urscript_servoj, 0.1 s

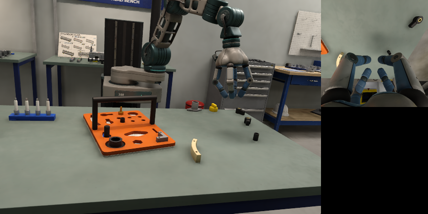R joints -62 37 21 88 -4 58 -27, 556 360 170, 19 13 -97, 54 81 21, 33, tips 0 -26 158, 26 0 158, 0 26 157, -26 0 157. Torso joints 591. Base. Camera 1326 -75 347, -93 21 -29, 19 98 9
servoj([-1.0821, 0.6394, 0.3692, 1.5347, -0.0641, 1.0121, -0.4722])
rq_move(203)
set_thumb([0.000, -0.026, 0.158])
set_index([0.026, 0.000, 0.158])
set_middle([0.000, 0.026, 0.157])
set_ring([-0.026, 0.000, 0.157])
set_torso([0.591])
set_base([0.000, 0.000, 0.0000])

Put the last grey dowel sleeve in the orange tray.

servoj([-1.0556, 0.5070, 0.5662, 1.2763, -0.0521, 1.0777, -0.3644])
set_middle([0.000, 0.026, 0.158])
